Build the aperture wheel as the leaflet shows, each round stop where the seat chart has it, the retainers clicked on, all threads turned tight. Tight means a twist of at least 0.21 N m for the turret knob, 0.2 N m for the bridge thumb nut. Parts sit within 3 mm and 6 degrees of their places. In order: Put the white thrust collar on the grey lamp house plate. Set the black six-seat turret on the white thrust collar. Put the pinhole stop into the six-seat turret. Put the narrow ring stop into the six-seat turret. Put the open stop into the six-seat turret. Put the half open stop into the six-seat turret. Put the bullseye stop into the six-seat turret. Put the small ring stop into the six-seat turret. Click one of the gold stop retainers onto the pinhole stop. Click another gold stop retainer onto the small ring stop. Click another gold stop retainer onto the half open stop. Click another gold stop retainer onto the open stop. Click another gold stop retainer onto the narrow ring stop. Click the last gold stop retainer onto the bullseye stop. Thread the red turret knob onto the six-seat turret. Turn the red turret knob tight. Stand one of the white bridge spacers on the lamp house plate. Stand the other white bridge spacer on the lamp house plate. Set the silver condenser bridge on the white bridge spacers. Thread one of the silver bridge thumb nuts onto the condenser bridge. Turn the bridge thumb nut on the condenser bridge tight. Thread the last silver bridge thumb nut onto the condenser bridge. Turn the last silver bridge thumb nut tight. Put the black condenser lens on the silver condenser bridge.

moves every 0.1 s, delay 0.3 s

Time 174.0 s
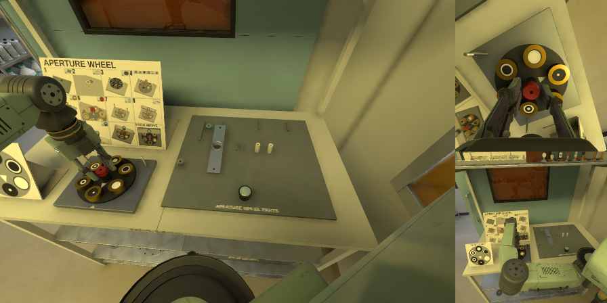C547 R409611332500600500469500405037e410550241

R500499500500444500500e499503500
R500500500500444500500
R500500500500445500500
R500500500500448500500
R500500500500468500500
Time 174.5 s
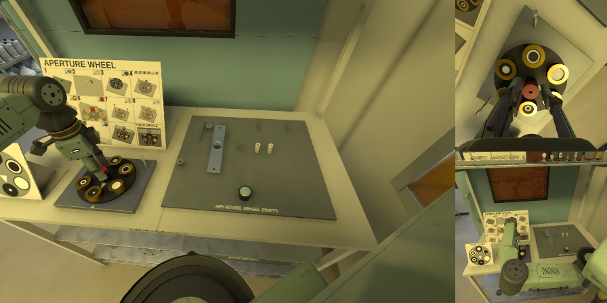C547 R409611332500600500565500424037e410549241

hold
hold
R500500500500500500480
hold
hold
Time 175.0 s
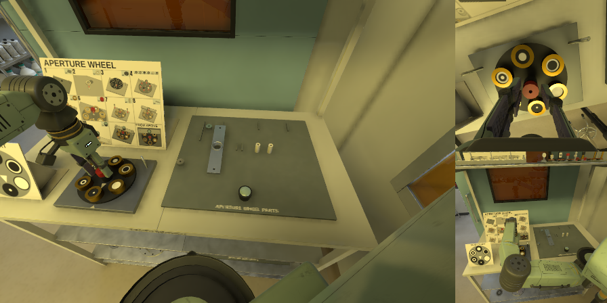C547 R409611332500600500594500465037e411545241

hold
hold
hold
hold
hold
